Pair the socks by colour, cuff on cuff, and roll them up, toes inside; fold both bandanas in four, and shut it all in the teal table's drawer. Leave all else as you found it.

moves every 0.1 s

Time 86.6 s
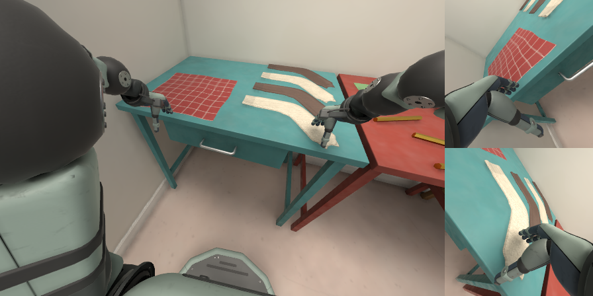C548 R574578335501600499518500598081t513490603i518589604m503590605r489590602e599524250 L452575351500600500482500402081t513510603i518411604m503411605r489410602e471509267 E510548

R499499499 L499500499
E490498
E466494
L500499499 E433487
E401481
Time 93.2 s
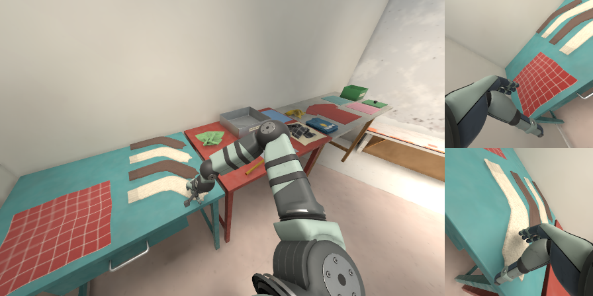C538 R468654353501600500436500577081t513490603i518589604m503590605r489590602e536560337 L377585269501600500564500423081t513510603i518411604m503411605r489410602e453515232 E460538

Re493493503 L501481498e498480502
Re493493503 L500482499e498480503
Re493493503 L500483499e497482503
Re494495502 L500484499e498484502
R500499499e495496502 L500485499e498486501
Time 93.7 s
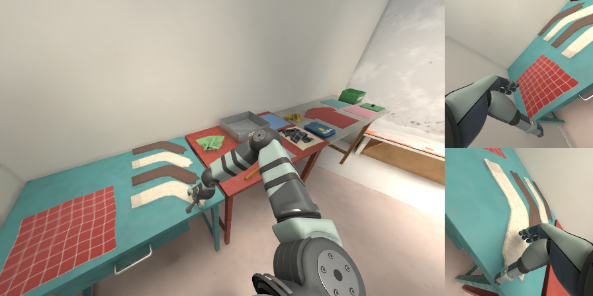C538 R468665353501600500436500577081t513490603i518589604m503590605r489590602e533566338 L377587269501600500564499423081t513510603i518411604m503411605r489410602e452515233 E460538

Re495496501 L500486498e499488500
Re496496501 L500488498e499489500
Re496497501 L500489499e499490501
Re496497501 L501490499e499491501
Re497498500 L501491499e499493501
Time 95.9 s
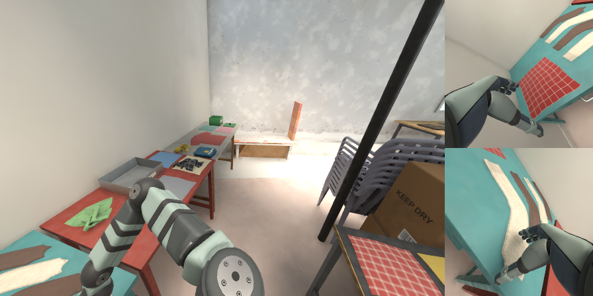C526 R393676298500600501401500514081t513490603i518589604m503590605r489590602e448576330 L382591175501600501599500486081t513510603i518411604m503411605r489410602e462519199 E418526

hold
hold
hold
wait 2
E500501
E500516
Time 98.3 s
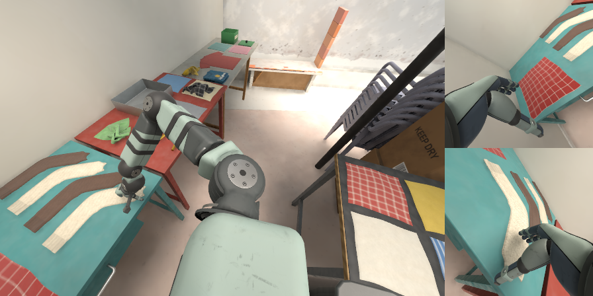C552 R402667315500600501404500527081t513490603i518589604m503590605r489590602e462566339 L376582194501600501596500473081t513510603i518411604m503411605r489410602e459509208 E425552

E607498
E626497
E643497
E657496
E669496
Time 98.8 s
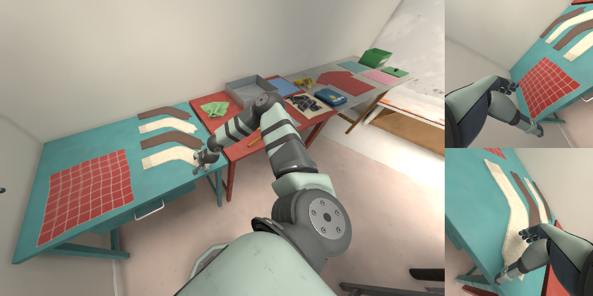C551 R484667358501600500447500584081t513490603i518589604m503590605r489590602e544566336 L383582287501600500553500415081t513510603i518411604m503411605r489410602e453510241 E467551

E678496
E682496
E683496
E680496
E676496
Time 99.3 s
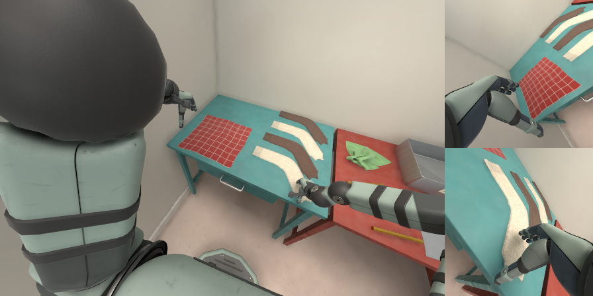C550 R598668313501600499542500591081t513490603i518589604m503590605r489590602e612567250 L483582359500600499458500409081t513510603i518411604m503411605r489410602e483510275 E525550

E668496
E655496
E640496
E624497
E605498
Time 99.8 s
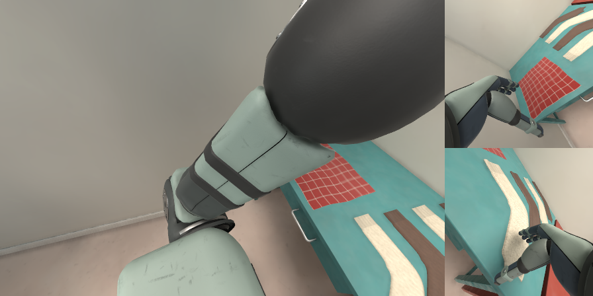C549 R627668217500600499594500533081t513490603i518589604m503590605r489590602e592567163 L580583332500600499406500467081t513510603i518411604m503411605r489410602e520511273 E570548

E583498
E560499
E536499
hold
hold
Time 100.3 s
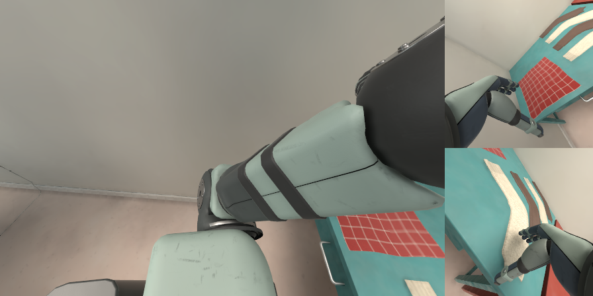C548 R619668184500600499600500507081t513490603i518589604m503590605r489590602e571567141 L604583307500600499400500493081t513510603i518411604m503411605r489410602e530511267 E586548

hold
hold
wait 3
E490500
E469501
E440503
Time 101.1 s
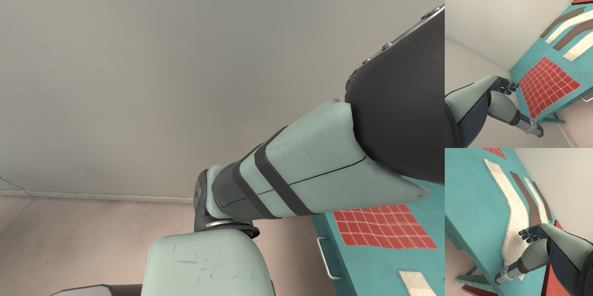C548 R622668193500600499599500514081t513490603i518589604m503590605r489590602e577567146 L598583314500600499401500486081t513510603i518411604m503411605r489410602e528511269 E582548

E410504
E382505
E360506
E346507
E339507
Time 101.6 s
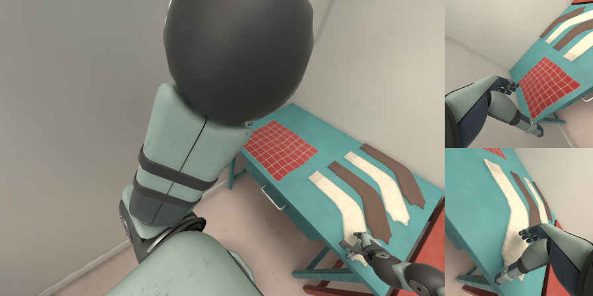C550 R618668280500600499567500574081t513490603i518589604m503590605r489590602e613567215 L523582358500600499433500426081t513510603i518411604m503411605r489410602e497510278 E542550

E340507
E348506
E365506
E390505
E419503
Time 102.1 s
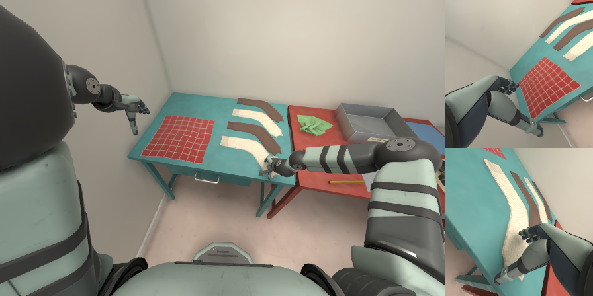C552 R558667345501600500503500600081t513490603i518589604m503590605r489590602e596566293 L435582343501600500497500400081t513510603i518411604m503411605r489410602e467509266 E502552

E452502
hold
hold
hold
hold
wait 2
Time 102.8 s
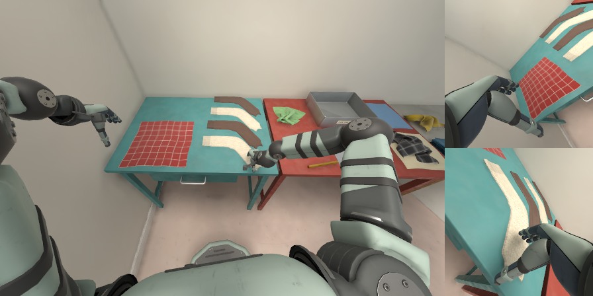C552 R538667353501600500487500599081t513490603i518589604m503590605r489590602e584566308 L417582331501600500513500401081t513510603i518411604m503411605r489410602e462509260 E492552

R499495499500499500500 L500503499500507500500
R498490499500498500500 L500507500500514500500
R498488499500498500500 L499508500501516500500
R498488499500498500500 L499508500501516500500
R498489499500497500500 L499508500500516500500
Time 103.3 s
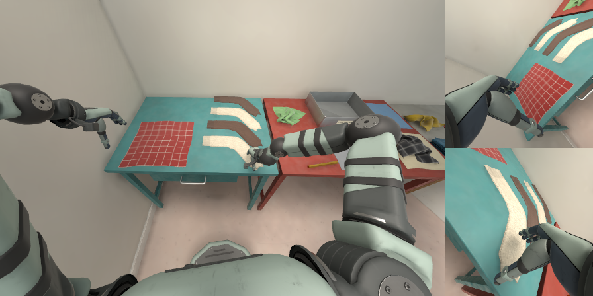C552 R538663353501600500484500599081t513490603i518589604m503590605r489590602e585563307 L417585331500600500491500400081t513510603i518411604m503411605r489410602e454509262 E492552

R498489499500497500500 L500507501500516500500
R499489499500498500500 L500508501500517500500
R499488499500498500500 L500508501500517500500
R498488498500497500500 L500508500500516500500
R498489499 L500507500500516500500
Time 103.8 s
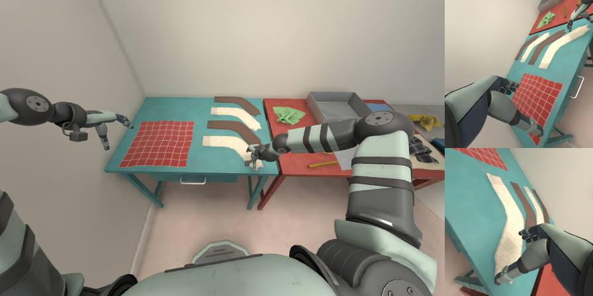C552 R537657353501600500479501598081t513490603i518589604m503590605r489590602e587559306 L417589332500600500463500407081t513510603i518411604m503411605r489410602e442511266 E492552

R498489499500498500500 L500507500500516500500
R498488499500497500500 L500507501500516499500
R498489499500497500500 L501508501500516499500
R499489499500498500500 L501508500500516500500
R499489499500498500500 L500507500500516500500
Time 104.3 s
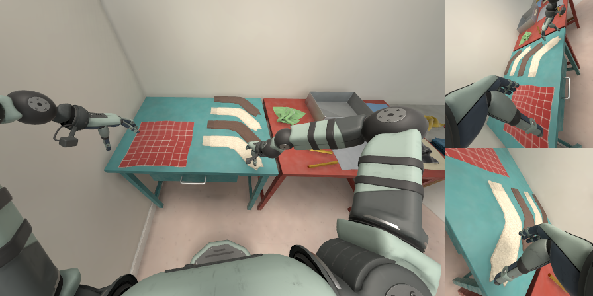C552 R536652353501600500475501597081t513490603i518589604m503590605r489590602e588555304 L417593333501600500436500423081t513510603i518411604m503411605r489410602e432515271 E492552

R499489499500497500500 L500507501500516500500
R498488499 L500508501500516500500
R498489498500498500500 L501508500500516500500e480512507
R498489499500497500500 L501507500501516500500e480512506
R499489499500497500500 L501507500501516500500e480514506
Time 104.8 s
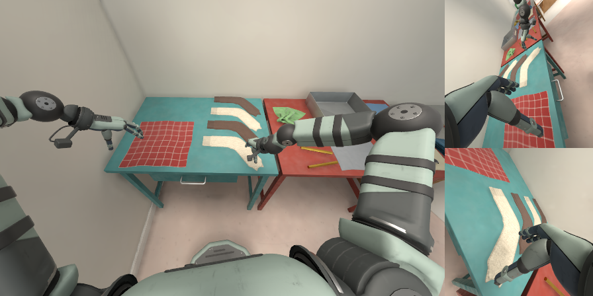C552 R535646353501600500470501595081t513490603i518589604m503590605r489590602e589552302 L417598334500600500416500446081t513510603i518411604m503411605r489410602e423522274 E492552

R499488499501498501500 L501508500500517500500e479515505
R499488499501498501500 L501508500500516500500e479516505
R498489499500498500500 L501507501500516499500e481518506
R498489499500498500500 L501507501500516499500e483520508
R498489499500497500500 L501507500500516500500e484519507
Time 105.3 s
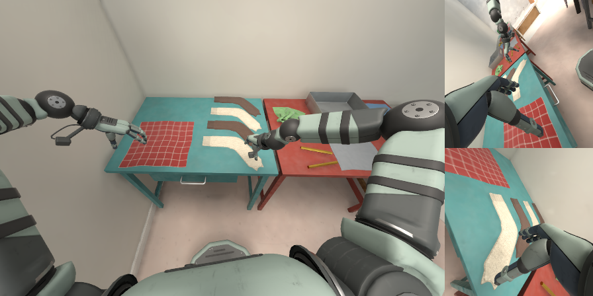C552 R534640353500600500466500594081t513490603i518589604m503590605r489590602e591549300 L417603335501600500403501474081t513510603i518411604m503411605r489410602e413530277 E492552

R499489499500497500500 L501508500500517500500e485521506
R500489498500498500500 L501507500500517500500e486523507
R499489498500498500500 L501507500500515500500e488522507
R499493499 L501504499500509500500
hold
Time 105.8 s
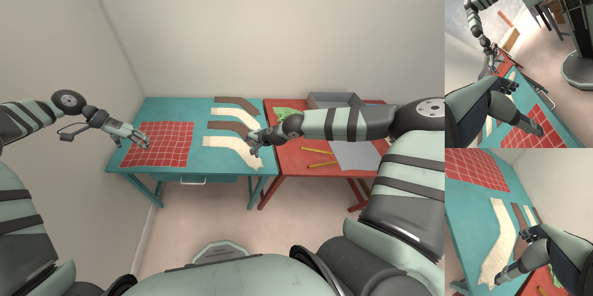C552 R533635353500600500462500592081t513490603i518589604m503590605r489590602e592547298 L417607336500600500400500504081t513510603i518411604m503411605r489410602e407539280 E492552

hold
hold
hold
hold
L501499497
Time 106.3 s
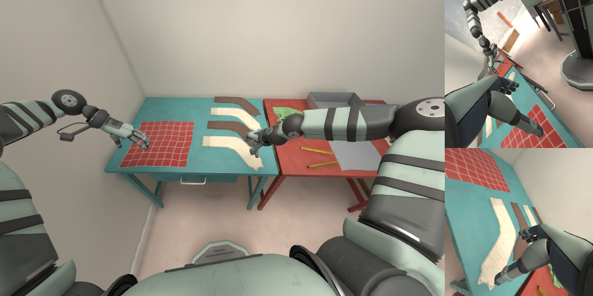C552 R533635353500600500462500592081t513490603i518589604m503590605r489590602e592547298 L417607335500600500400500504081t513510603i518411604m503411605r489410602e407539280 E492552

R501499498
hold
hold
hold
hold
B504501496
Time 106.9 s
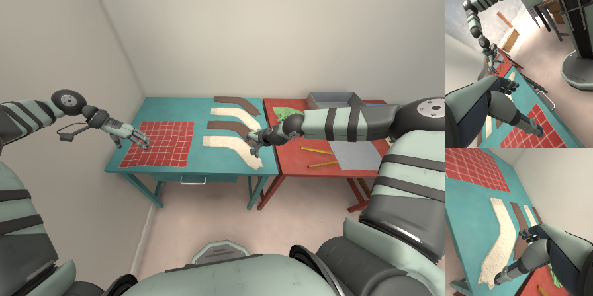C552 R533635353500600500462500592081t513490603i518589604m503590605r489590602e592547298 L417607335500600500400500504081t513510603i518411604m503411605r489410602e407539280 E492552

B510504490
B517507483
B523510476
B530512470
B536514464
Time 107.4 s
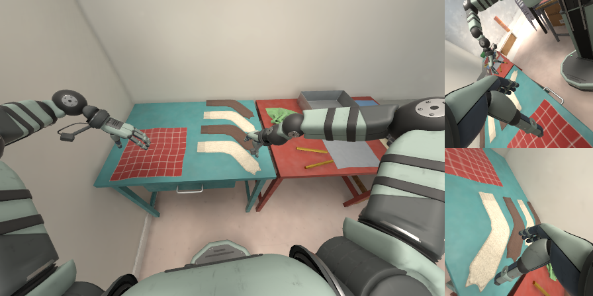C552 R533635354500600500462500592081t513490603i518589604m503590605r489590602e592547299 L417607336500600500400500504081t513510603i518411604m503411605r489410602e407539278 E492552

B541515459
B545516455
B548517451
B550518449
B553519447
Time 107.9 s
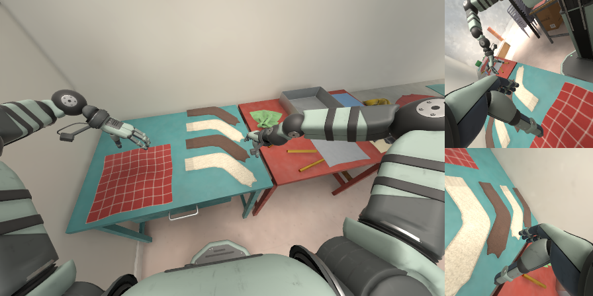C552 R534635353500600500462500592081t513490603i518589604m503590605r489590602e592547298 L417607335500600500400500504081t513510603i518411604m503411605r489410602e407539280 E492552

B554520446
B552519447
B552518448
B550518450
B546517453
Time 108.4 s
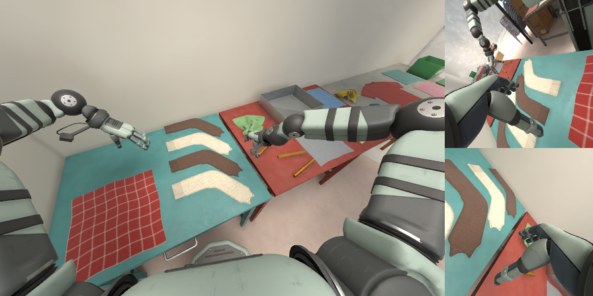C552 R534635353500600500462500592081t513490603i518589604m503590605r489590602e592546297 L417607335500600499400500504081t513510603i518411604m503411605r489410602e408539275 E492552

B542516457
B537514462
L502499497 B531512468
B526510474
B520508480
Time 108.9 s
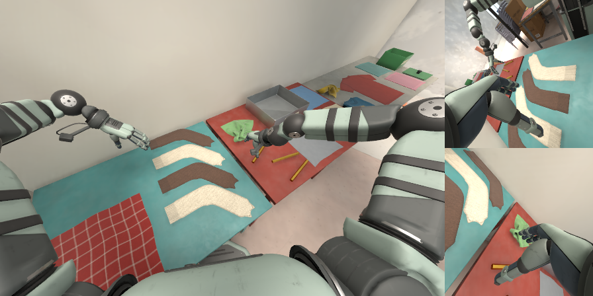C552 R534635352500600500462500592081t513490603i518589604m503590605r489590602e592546297 L417607335500600499400500504081t513510603i518411604m503411605r489410602e408538277 E492552

B512505487
B505502495
L502498496501500500500
hold
hold
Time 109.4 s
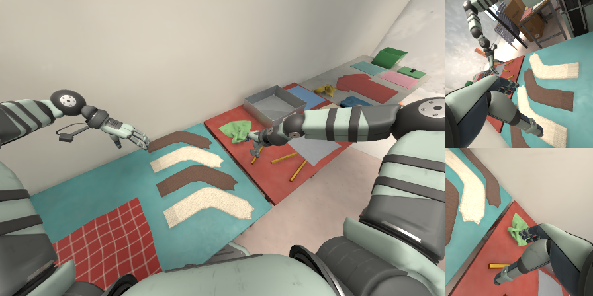C552 R533635353500600500462500592081t513490603i518589604m503590605r489590602e592546298 L417606335500600500400500504081t513510603i518411604m503411605r489410602e407538280 E492552

hold
hold
hold
hold
hold
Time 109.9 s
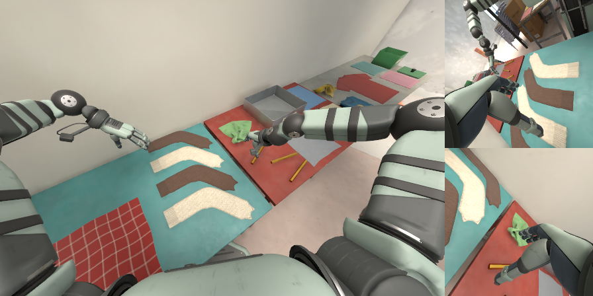C552 R533635353500600500462500592081t513490603i518589604m503590605r489590602e592546298 L417607335500600500400500504081t513510603i518411604m503411605r489410602e408538280 E492552

hold
R486506502500494500500t500501500i500499500m500499500r500499500 L501514505500495500500t500499500i500501500m500501500r500501500
R472513505500487500500t500504501i500496501m500495500r500496500 L500528512500490500500t500496501i500504501m500504500r500505500
R467515506500485500500t500507501i500493501m500492500r500492500 L499535516500489500500t500493501i500507501m500508500r500508500
R467514506500485500500t500508501i500493501m500490500r500490500 L500534516500489501500t500492501i500507501m500510500r500510500
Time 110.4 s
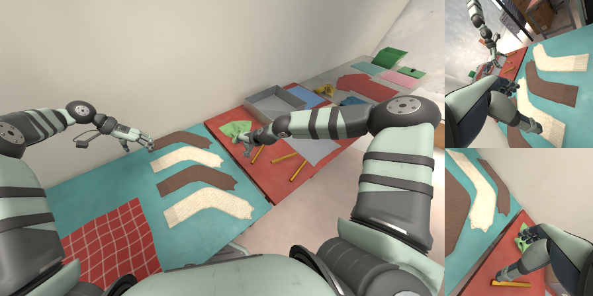C552 R524639355500600500449500586080t513493604i518585605m503585605r490586602e585549303 L417617340501600500400501493080t513507604i518415605m503414605r490414602e408543284 E492552

R467514505500485500500t500507500i500494500m500495500r500495500 L501533514500488501500t500493500i500506500m500505500r500505500
R468514504501485500500t500505500i500496500m500495500r500495500 L501532513501488501500t500495500i500504500m500505500r500505500
R468514504501486501500t500502500i500498500m500499500r500497500 L501531513501489500500t500498500i500502500m500501500r500503500
R468514505500486501500t500510501i500495501m500495500 L502531514500489500500t500490501i500505501m500505500
R468514506500485500500t500502500i500499500m500499500r500499500 L501532515500489500500t500498500i500501500m500501500
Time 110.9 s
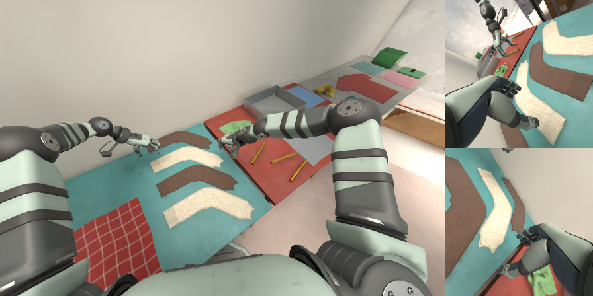C552 R504649359500600500425500566061t513504605i518577606m503577605r490578602e571556311 L418637349500600499405500469061t513496605i518423606m503423605r490422602e410554289 E492552

R468514506501485500500t500505500i500498500m500499500e472520511 L501533515501489501500t500495500i500502500m500501500
R469514505501486500500t500497499i500500499e473521509 L501533514501488501500t500503499i500500499
R469514505500486500500 L502532514501488500500
R469514505500485500500t500497500 L502532514500489500500
R470514504500486500500 L501531513500490501500
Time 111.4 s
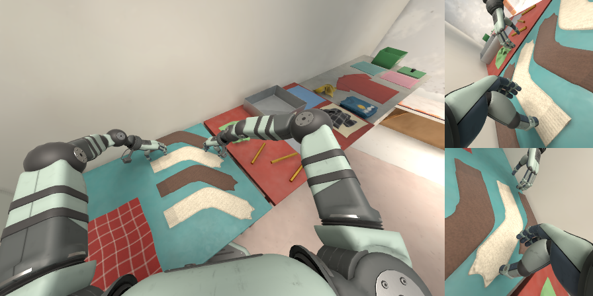C552 R487657362500600500409501542062t513502604i518576605m503577605r490578602e555566316 L418656358500600499414500449062t513498604i518424605m503423605r490423602e411569292 E492552

R483514502500492500500 L501524508500494501500
R495514500 L502517501501498500500
R502514499501500501500 L502514498
R503515499 L502514498
R502516499 L502515498
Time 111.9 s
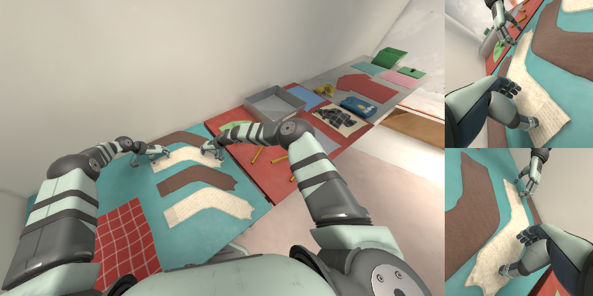C552 R484666363500600500407500538062t513502605i518576605m503577605r490578602e549574316 L418666360500600500416500446062t513498604i518424605m503423605r490423602e411581293 E492552

R500514499 L501514498
R500508499 L501507498500500500500
hold
hold
hold
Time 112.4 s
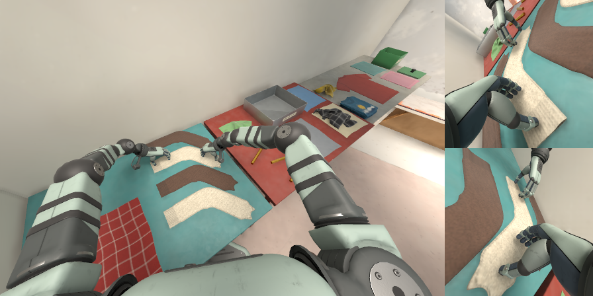C552 R483669363500600500407500538062t513502605i518576605m503577605r490578602e548577316 L418669360500600500416500446062t513498604i518424605m503423605r490423602e411585292 E492552

hold
hold
R502499499
L503498498
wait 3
L501499498
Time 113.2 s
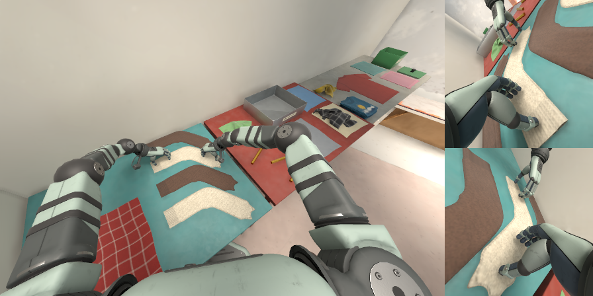C552 R484669363500600500407500538062t513502605i518576605m503577605r490578602e548577316 L419669360500600500416500446062t513498604i518424605m503423605r490423602e412585292 E492552

R501501499 L501500498
L501501498
R501502499 L501501498
L502501498
R501501498 L502501498
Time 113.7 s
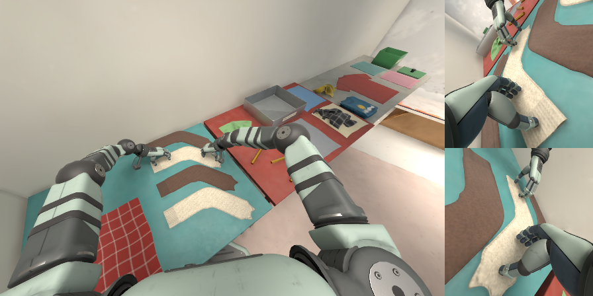C552 R484670363500600500407500538062t513502605i518576605m503577605r490578602e548578316 L418670360500600500416500446062t513498604i518424605m503423605r490423602e412587292 E492552

R501501499
R501502499 L502500498
R501501499 L502501498
R501501499 L502502497
R501501499 L501501497
